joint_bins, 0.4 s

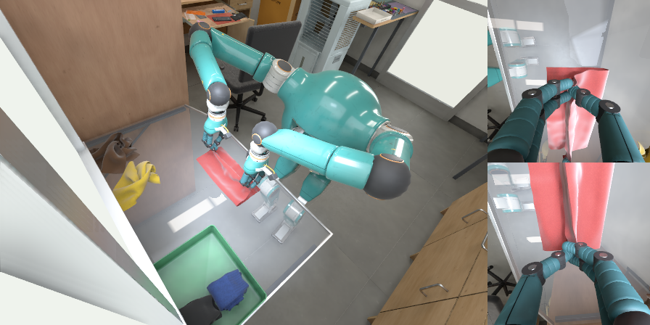R joints 122 87 -87 130 100 -81 72, 412 -232 896, 5 -1 -100, 100 -7 5, 0, tips 0 -2 145, 12 -2 144, -12 5 147. L joints 139 41 -97 107 -72 71 85, 425 -20 896, 5 0 -100, 100 -8 4, 0, tips 0 8 145, 12 -2 146, -12 -3 147. Torso joints 378. Base. Camera 814 227 1574, -50 -38 -78, -71 69 12

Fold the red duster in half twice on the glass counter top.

125 129 127 133 123 131 132 0 128 128 128 128 128 128 128 128 128 127 127 126 134 124 125 134 0 128 128 128 128 128 128 128 128 128 128 128 128 128
